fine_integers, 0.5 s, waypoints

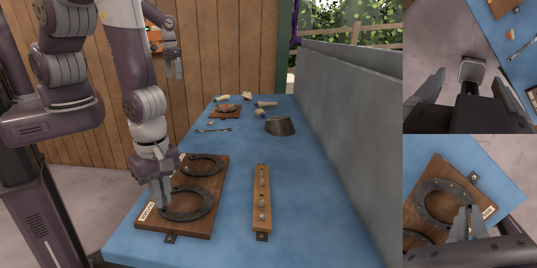R 177 -482 65, -1 1 -100, -99 -11 0, 12. L 508 113 238, 0 0 -100, 0 -100 0, 94. Base. Camera 73 -873 390, 45 80 -40, 85 -52 -8
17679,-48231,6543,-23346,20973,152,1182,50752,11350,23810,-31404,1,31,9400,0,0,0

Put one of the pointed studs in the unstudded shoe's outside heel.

17712,-48245,5359,-23348,20970,178,0,50764,11344,23811,-31413,1,16,9400,-15,3,2
